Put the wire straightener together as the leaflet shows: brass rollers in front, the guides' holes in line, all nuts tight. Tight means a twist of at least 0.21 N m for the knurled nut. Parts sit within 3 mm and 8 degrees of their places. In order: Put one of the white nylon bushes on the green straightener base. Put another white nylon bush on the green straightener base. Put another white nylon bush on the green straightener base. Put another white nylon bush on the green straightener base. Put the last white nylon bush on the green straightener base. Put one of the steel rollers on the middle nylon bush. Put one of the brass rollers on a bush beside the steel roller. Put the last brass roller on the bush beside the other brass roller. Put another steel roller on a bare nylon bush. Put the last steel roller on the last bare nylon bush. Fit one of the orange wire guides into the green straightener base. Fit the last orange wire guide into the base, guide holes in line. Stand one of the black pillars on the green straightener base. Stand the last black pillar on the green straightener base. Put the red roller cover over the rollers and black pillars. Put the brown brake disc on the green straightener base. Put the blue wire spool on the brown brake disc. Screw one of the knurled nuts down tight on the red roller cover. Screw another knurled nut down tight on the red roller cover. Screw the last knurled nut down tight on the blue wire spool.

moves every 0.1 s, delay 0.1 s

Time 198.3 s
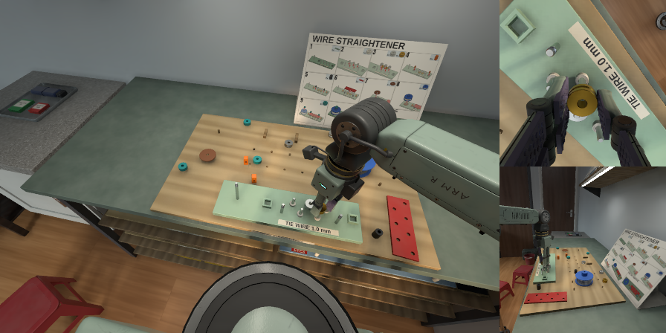C551 R542617314500600500421500439026e589552236

hold
hold
R500501500
R500502500
R500504500
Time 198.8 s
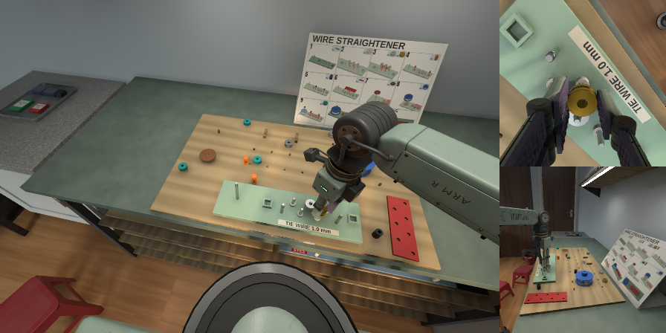C551 R543618313500600500421500439026e589552235

R500505500
R500506500
R500507499
R500510500
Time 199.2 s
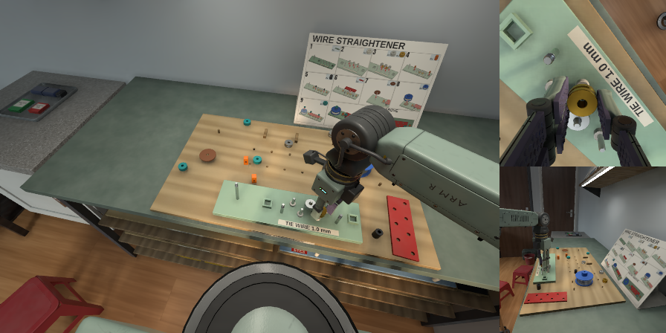C551 R543620313500600500421500439026e590553236

R500512500
R500510500
R500506500500500499500
hold
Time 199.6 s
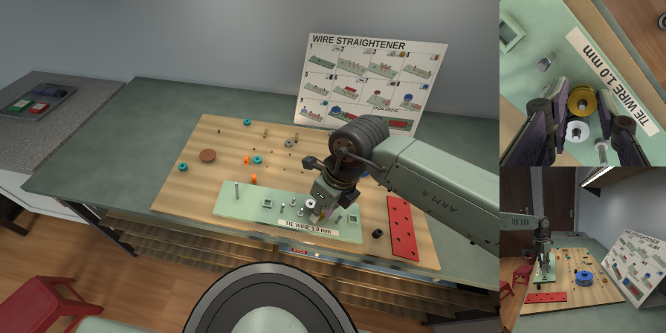C551 R543624313500600500421500439026e590555236

hold
hold
R500501500500500501510
R500501500500500500506
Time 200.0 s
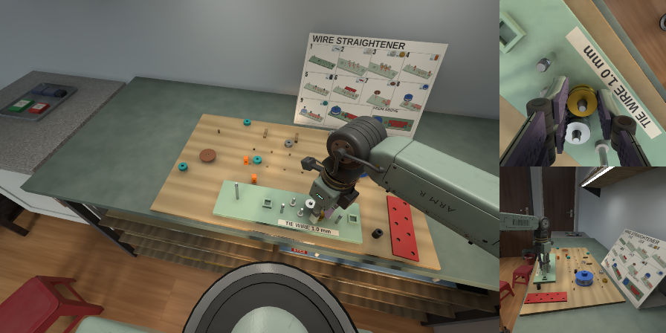C551 R543625313500600500421501439026e590555237

hold
hold
hold
hold
R500489500
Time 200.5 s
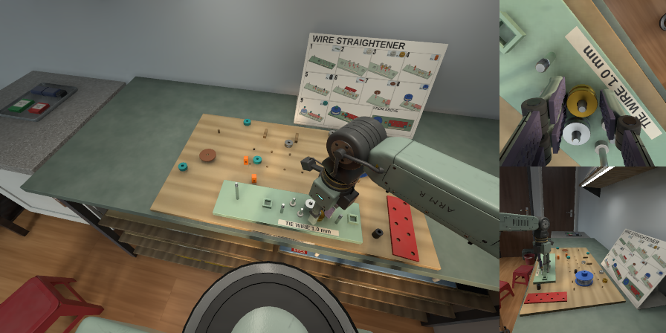C551 R543625313500600500421501439033e590555237

R501477501500501500500
R504466506500507500500
R509462513500514501503
R517465525500519501500
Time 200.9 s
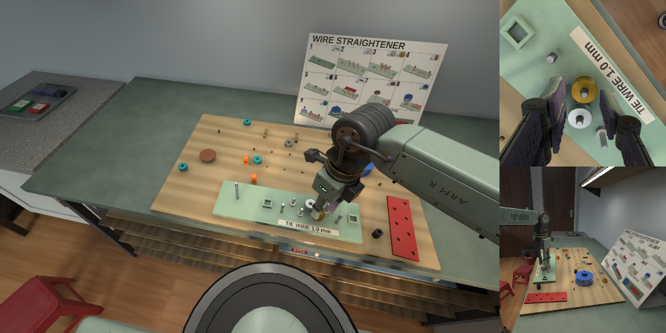C551 R544617314501600500418501442033e589551236

R525472536499522500503
R530480543499524500500e500495532
R531486545500526500500e503507534
R532492547501529500500e501505535
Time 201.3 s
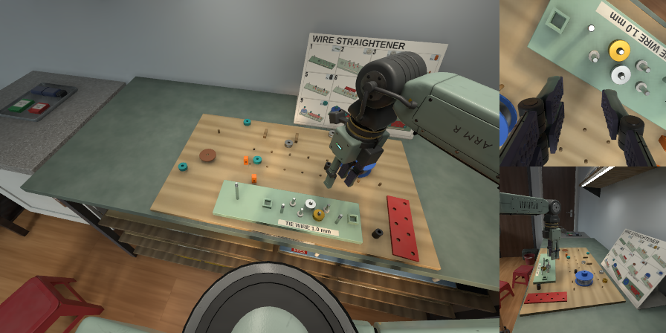C551 R553604327500600500405500470036e588545244

R532496547501530499500e496497535
R533499546500531499503e494496535
R533501547500532499500
R533505547501533499500
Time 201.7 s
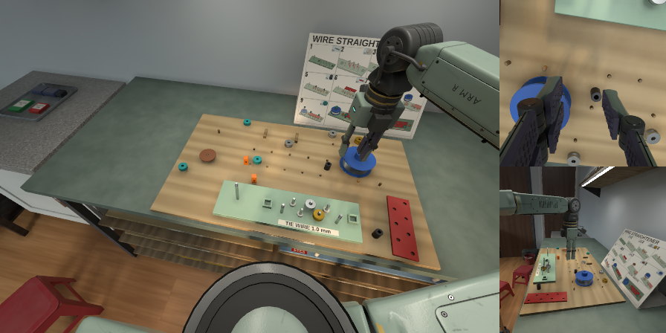C551 R567601347499600499401499513039e587545260

R532509546501532498500
R533513546501532498500
R531517545501531499500
R531523543501530499500
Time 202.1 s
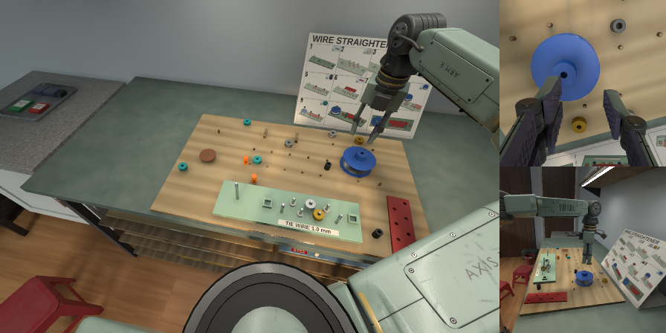C551 R580604367499600499418500557039e583547277

R528529539501528499500
R521533530501526498500
R514533521501523498500
R508527512501521499500
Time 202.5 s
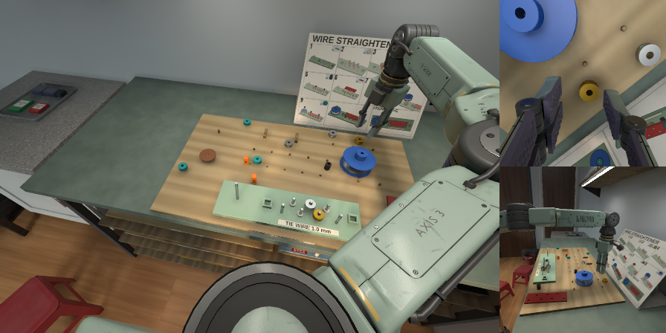C551 R592615383499600499448500585039e577556294

R504520505501517499500
R502511501500510499500
hold
hold
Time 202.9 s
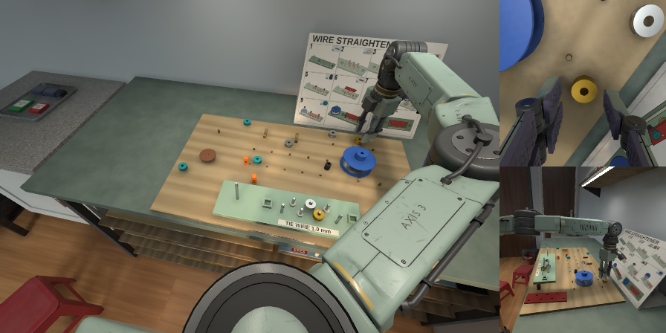C551 R594624386500600500470500595039e575560298

hold
R500503500
R499507500
R499512500
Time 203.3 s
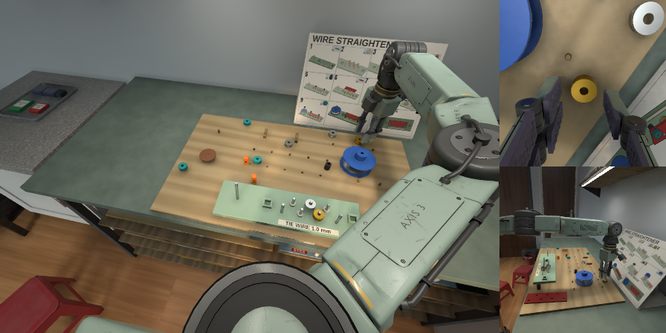C551 R594624386500600500470500595039e575560298

R499514501
R500512501
R500507501500500500483
R500503500
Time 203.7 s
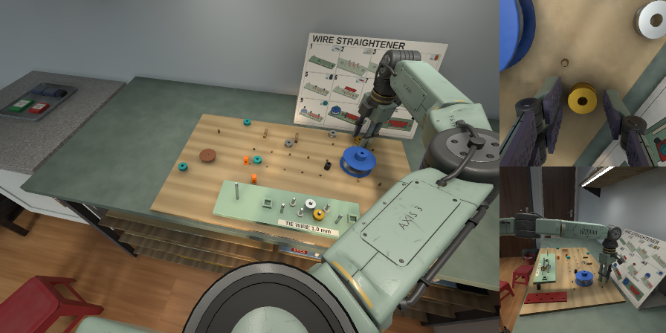C551 R594629386500600500470500595039e576563298

hold
R500501500
hold
hold
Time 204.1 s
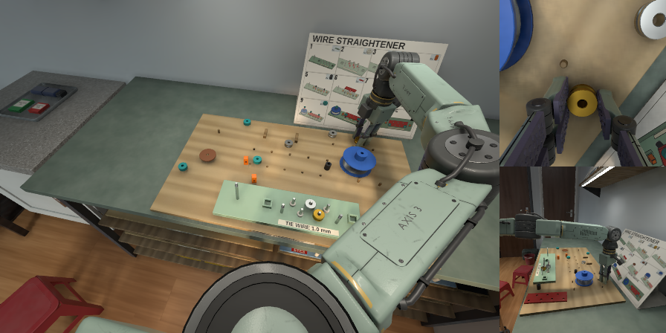C551 R594630386500600500470500595027e576563298

R500491499
R498480498
R492470490500501500500
R484467481500502500500
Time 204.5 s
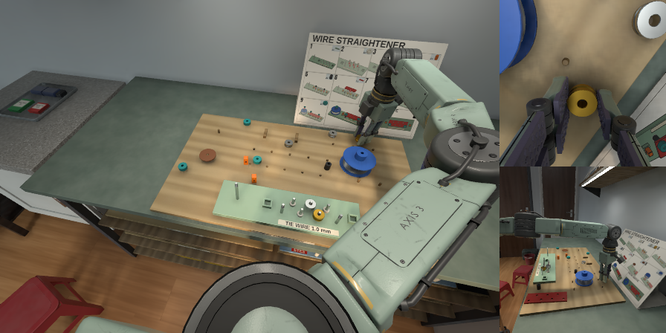C551 R593626386500600500470500595026e576561297

R476469472500503500500
R471475466500504501500
R467482462499505501500
R465486460499505501500e510483464
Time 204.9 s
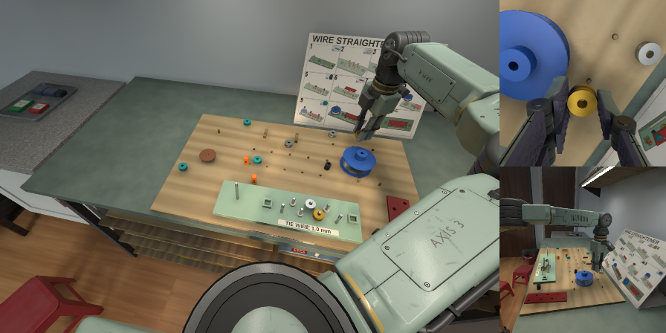C551 R584614375501600501474499597026e581550284

R464489459499505501500e512496465
R465492459499506501500e510498467
R465495459499506501500e509502469
R463496458499506501500e509506470
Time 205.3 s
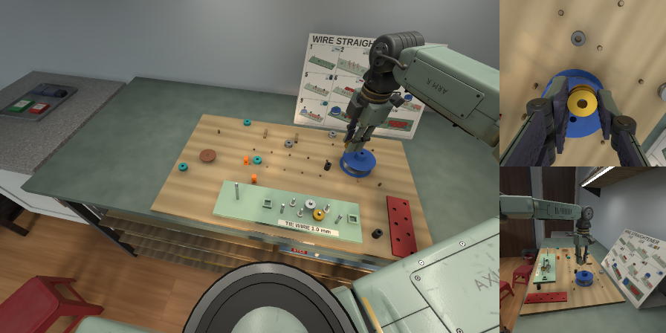C551 R569609358501600501482499598026e585546269

R464498459499506501500
R464499459499506501500
R464501459499506501500e502497476
R463504459499506501500e506511480
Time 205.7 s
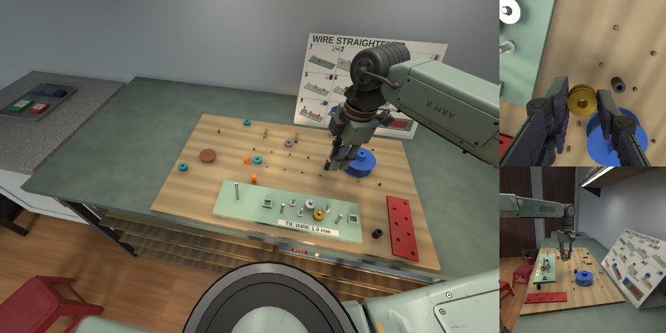C551 R554608341501600501490499600026e587545257

R464507459499505501500e506513481
R465509460499505501500e503506483
R470512465499505501500
R475515472499504501500
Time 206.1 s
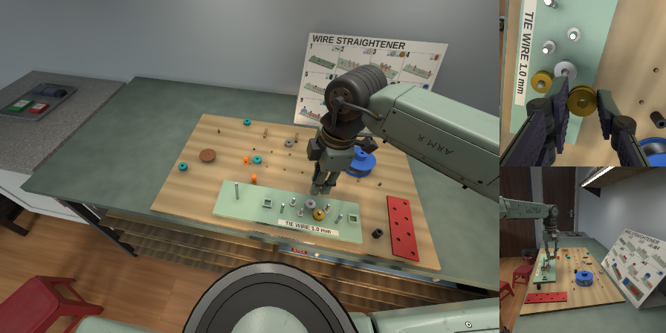C551 R540611324501600501498499600026e589548248

R485516483499504501500
R492514492500503501500
R497508497
hold
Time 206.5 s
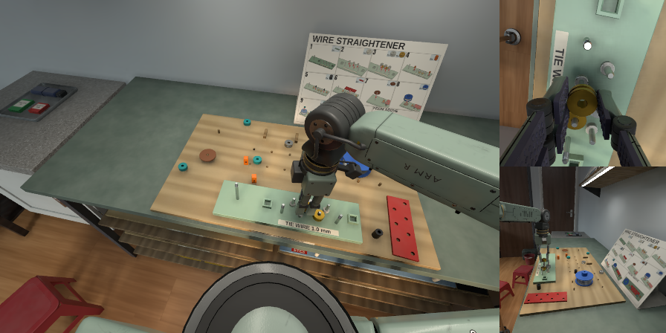C551 R532617316500600500504500600026e589548246

R500500500
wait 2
R500501500
R500503500
R500504500
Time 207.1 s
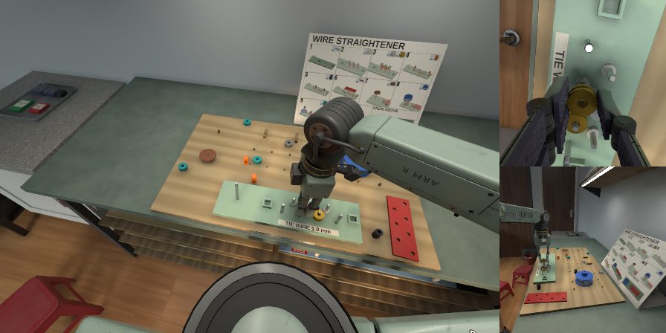C551 R532618316500600500504500600026e589549246

R500505500
R500506500
R500506500
R500509500
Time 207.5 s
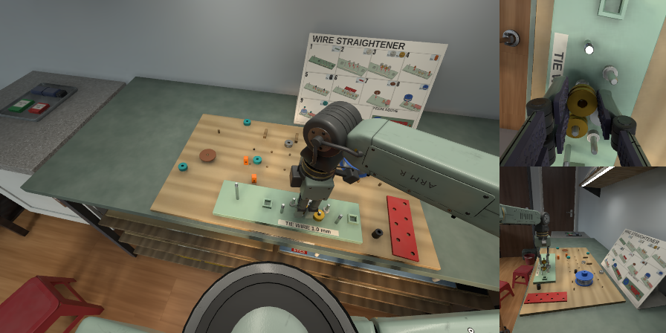C551 R532620316500600500504500600026e589550246

R500512500
R500510500
R500506500
hold
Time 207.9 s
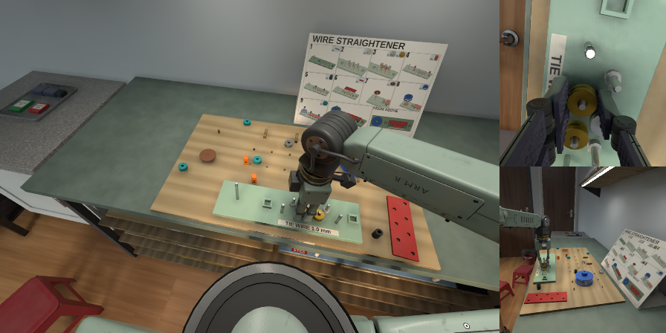C551 R532624316500600500504500600026e590551247

hold
hold
hold
R500501500500501500510
R500501500500501500506
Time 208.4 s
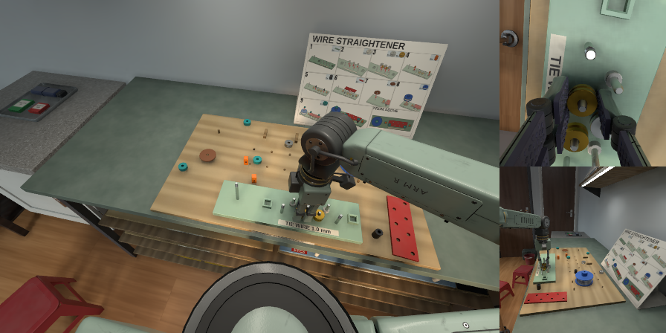C551 R532625316500600500504500600027e590551247

hold
hold
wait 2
R500490500
R500480502500499500500
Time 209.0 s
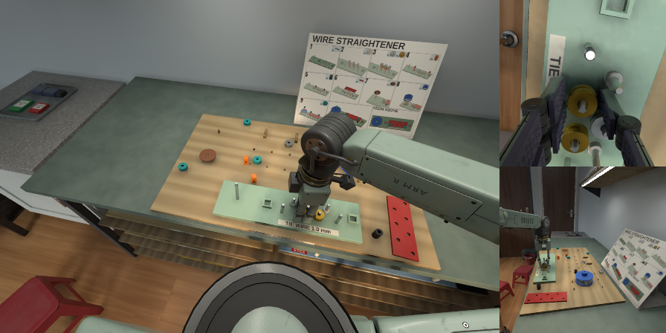C551 R532625316500600500505500600033e590551247

R500473511500496500500
R500473522500492500503
R501479536499489500500
R501487546499488500503e497502542
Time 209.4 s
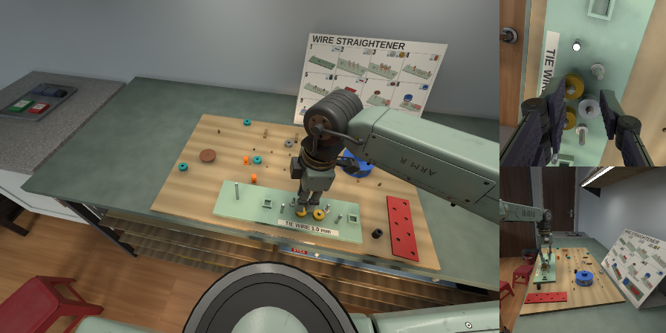C551 R532615320500600501499499600034e589548250

R500493551500486500500
R500496553501484500500
R500499553501483500500
R501503552501484500503
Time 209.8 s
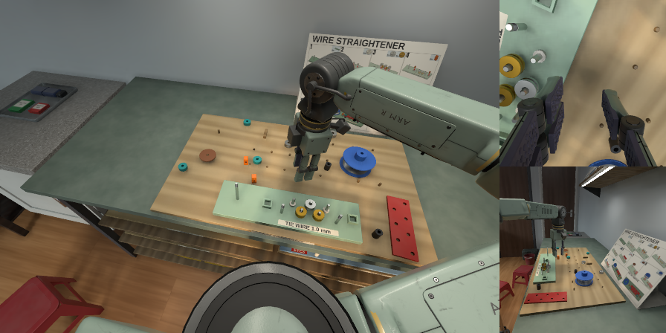C551 R532611341500600500478500598037e586549268

R501505552501484500500
R500508553501483499500
R500512551501483499500
R500515549501483500500
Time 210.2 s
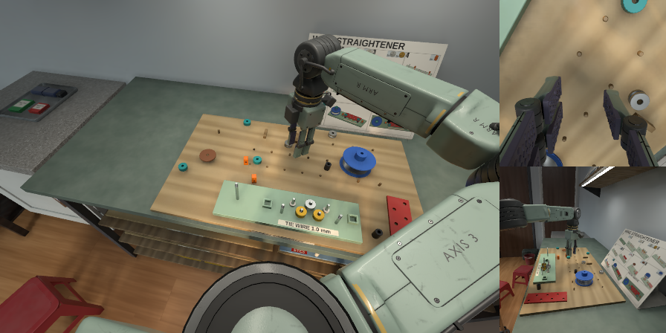C551 R533613363500600499456501590040e580553286

R501519541501485500500
R501522531501487499500
R501520518502489499500
R501516509502490500500
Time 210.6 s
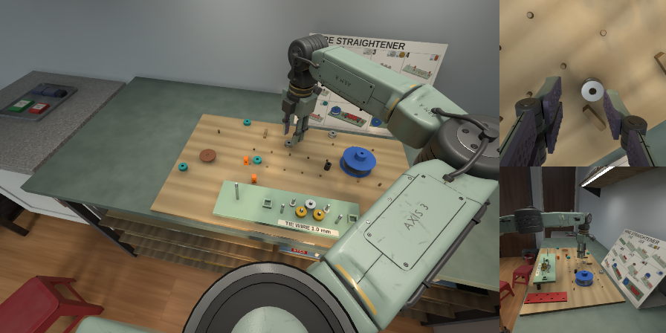C551 R533620380500600499437501578040e573559300

R500509503501494500500
hold
hold
hold
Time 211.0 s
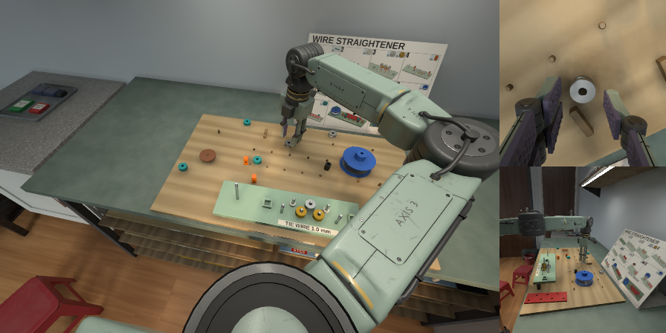C551 R533624383500600500430500571040e573561302

hold
hold
R500503500
R500507500
R500512500
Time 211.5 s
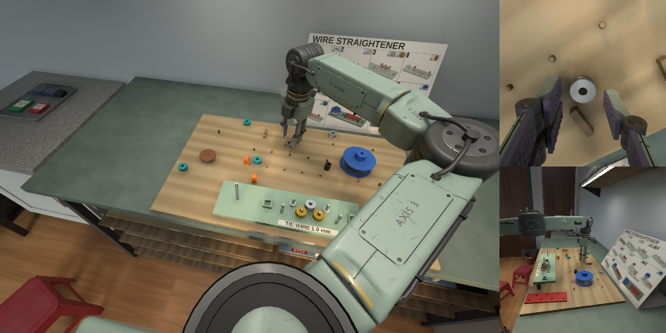C551 R533625383500600500430500571040e573562302

R500514500
R499511500
R499506500500500500483
R500503500
